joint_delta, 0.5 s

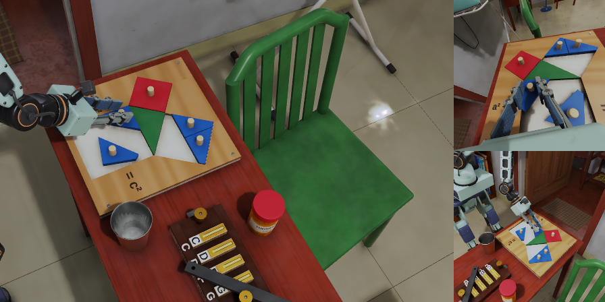R joints -36 43 -28 135 -11 -44 -154, 555 84 40, 74 11 -66, 15 -99 0, 30. Torso joints 375. Camera 307 -559 1057, 35 37 -86, 84 -53 11

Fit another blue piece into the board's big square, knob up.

R492466493522499516502500
